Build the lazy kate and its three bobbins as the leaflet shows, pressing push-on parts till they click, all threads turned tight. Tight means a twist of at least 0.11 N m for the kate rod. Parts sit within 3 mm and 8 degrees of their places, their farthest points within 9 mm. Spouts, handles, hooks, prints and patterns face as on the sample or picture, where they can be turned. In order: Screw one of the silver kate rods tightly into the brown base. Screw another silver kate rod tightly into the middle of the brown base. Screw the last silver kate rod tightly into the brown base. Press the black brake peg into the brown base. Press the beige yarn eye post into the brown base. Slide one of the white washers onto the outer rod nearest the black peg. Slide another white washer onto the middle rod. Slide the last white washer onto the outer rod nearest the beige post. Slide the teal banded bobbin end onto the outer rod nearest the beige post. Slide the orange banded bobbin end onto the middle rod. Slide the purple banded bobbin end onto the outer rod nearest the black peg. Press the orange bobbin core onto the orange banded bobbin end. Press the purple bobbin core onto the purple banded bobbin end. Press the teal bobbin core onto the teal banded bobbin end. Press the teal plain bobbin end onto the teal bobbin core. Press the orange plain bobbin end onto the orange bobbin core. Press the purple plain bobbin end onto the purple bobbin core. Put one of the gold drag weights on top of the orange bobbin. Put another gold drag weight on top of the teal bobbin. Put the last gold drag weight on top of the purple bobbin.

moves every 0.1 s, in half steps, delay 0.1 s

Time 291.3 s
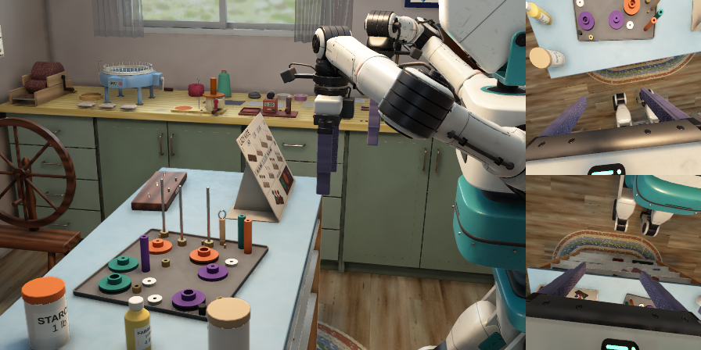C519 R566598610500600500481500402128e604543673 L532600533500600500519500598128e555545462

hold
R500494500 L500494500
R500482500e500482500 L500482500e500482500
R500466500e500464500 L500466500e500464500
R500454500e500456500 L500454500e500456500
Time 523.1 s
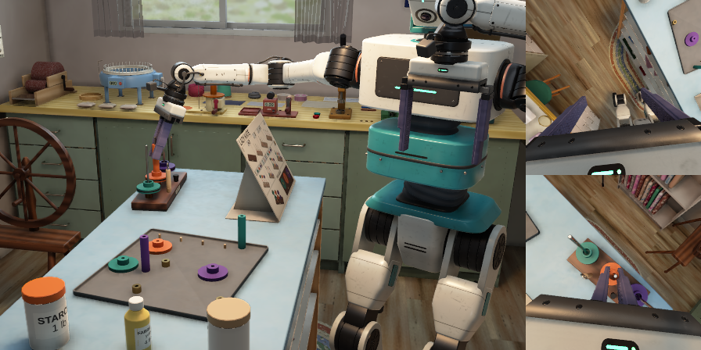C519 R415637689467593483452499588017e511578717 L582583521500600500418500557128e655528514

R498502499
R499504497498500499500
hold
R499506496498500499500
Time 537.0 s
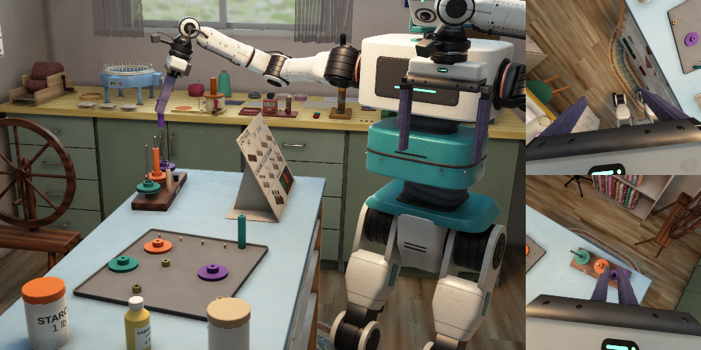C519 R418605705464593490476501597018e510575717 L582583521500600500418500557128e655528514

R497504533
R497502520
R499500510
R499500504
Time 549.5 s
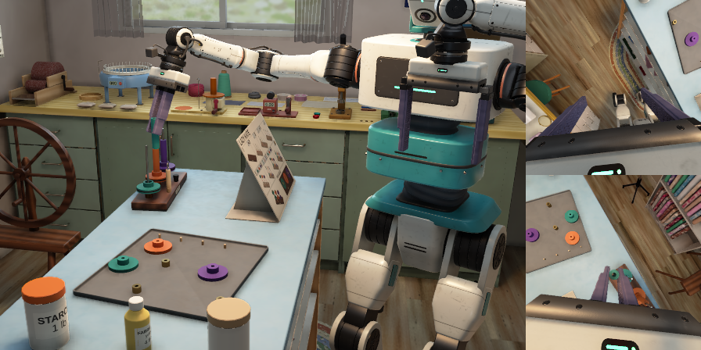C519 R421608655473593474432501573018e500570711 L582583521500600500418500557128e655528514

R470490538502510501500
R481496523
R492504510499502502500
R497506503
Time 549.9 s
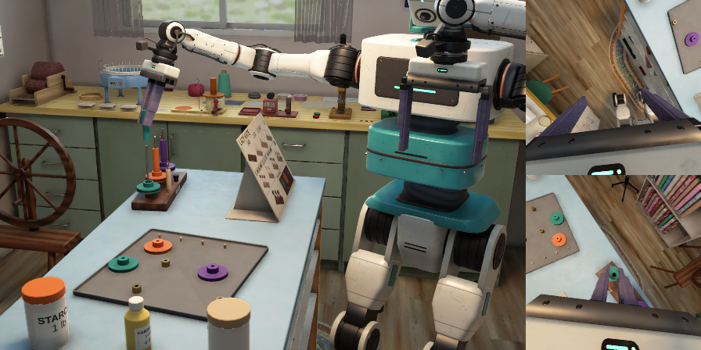C519 R414605664471593476437500577018e498568710 L582583521500600500418500557128e655528514

hold
R500502500
hold
hold
hold
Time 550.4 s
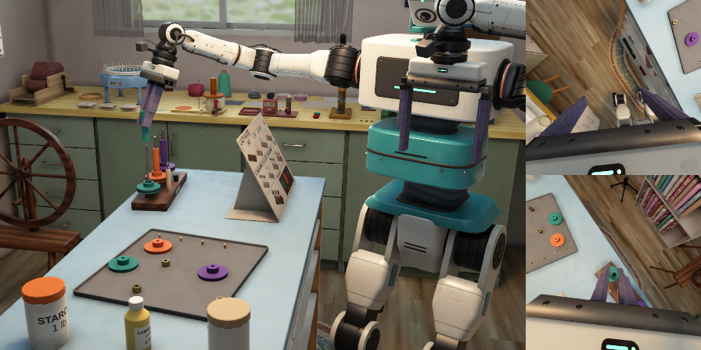C519 R414606664470592476437500578018e499568710 L582583521500600500418500557128e655528514

R500512500
R502524501
R502528501
R500532500e502512501
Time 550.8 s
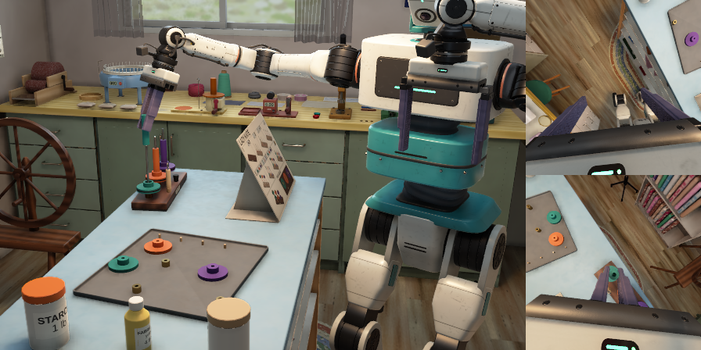C519 R414610665470592476437500578018e499569710 L582583521500600500418500557128e655528514

R499548502
R499566502500500500500
R501578503
R501578503502500501500
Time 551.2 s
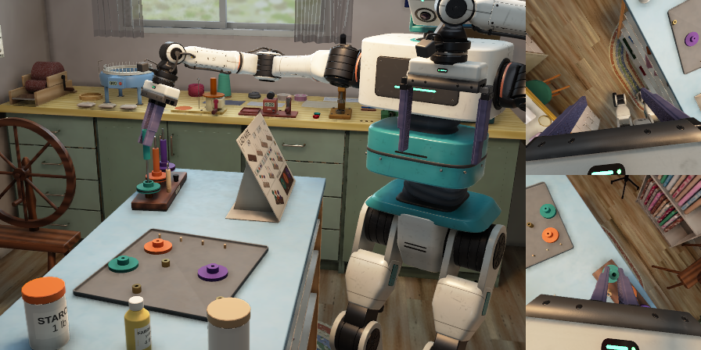C519 R414622665471593476437500578018e501571712 L582583521500600500418500557128e655528514

R501568504
R501554504e500506500
R501536504e500506500
R501524504e498502499
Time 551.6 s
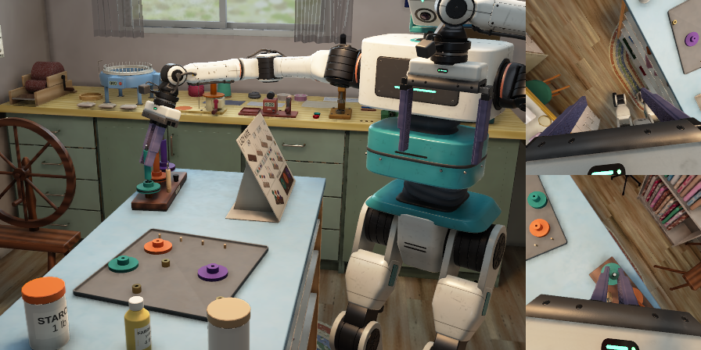C519 R414636665470592476437500577018e502571712 L582583521500600500418500557128e655528514

R501520504e495502496
R501520504
R503522503503500499500
R506522502503500497500
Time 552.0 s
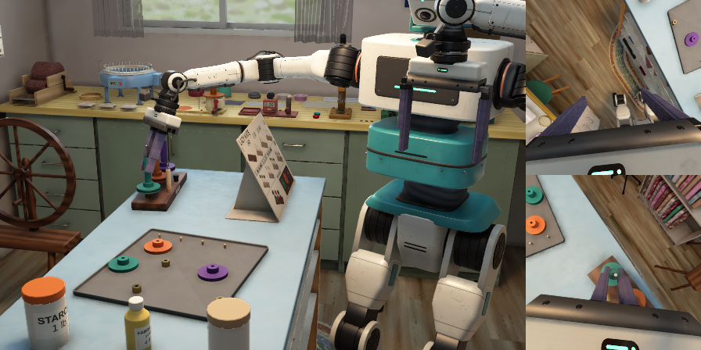C519 R414640665470592476437500577018e502572712 L582583521500600500418500557128e655528514

R508526503501502496500
R509534503500500494500
R509538503
R512542502
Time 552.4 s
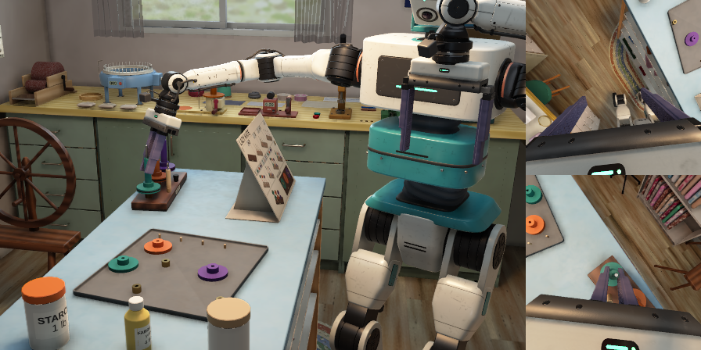C519 R414641665470592477437499578018e502571712 L582583521500600500418500557128e655528514

hold
hold
R512542502500514494500
R509540503500528494500
R508532503500526494500
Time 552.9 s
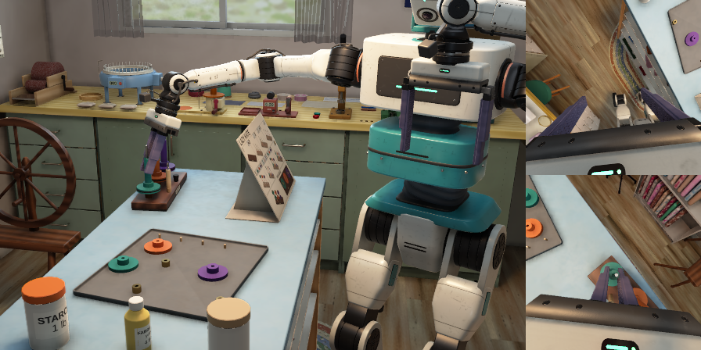C519 R414641665468592478443499582018e502571712 L583583521500600500418500557128e655528514

R507522505499520496500
R504514506501512496500e502508501
R502508505501506496500e502504501
R502504505501504498500
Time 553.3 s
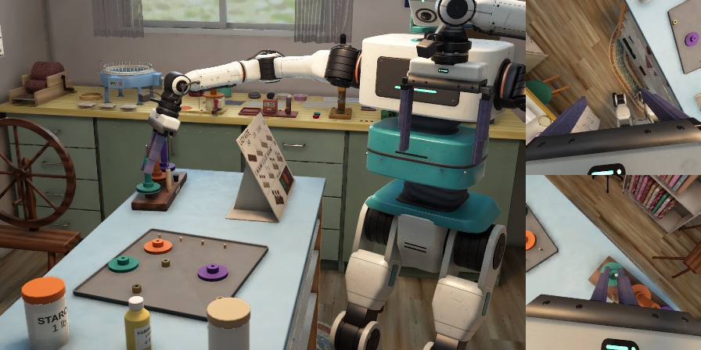C519 R414641665466592482453500588018e502572713 L582583521500600500418500557128e655528514

R502500507501502498514 L497498501
hold
hold
hold
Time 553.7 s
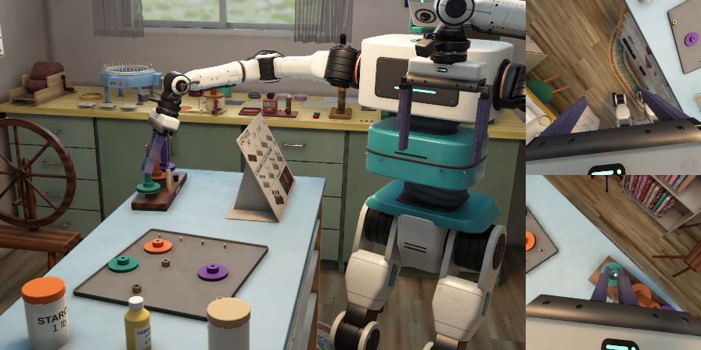C519 R414641665466593482454500589027e503571713 L582583521500600500418500557128e655528514

L500502500
R499498497 L501502498
hold
hold
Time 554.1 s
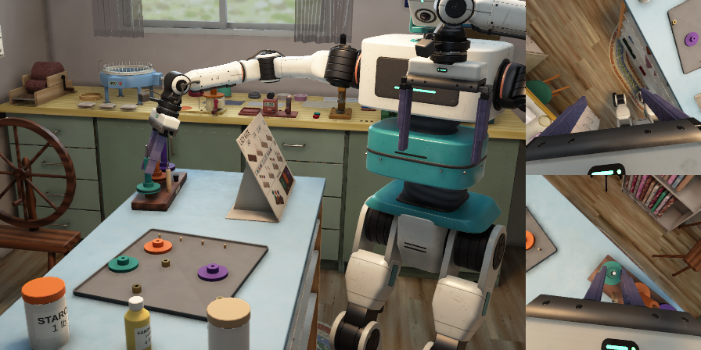C519 R414641666466593483455500589032e503571713 L582583521500600500418500557128e655528514

hold
R500482500
R501462498
R500438500
R499418497e497500497
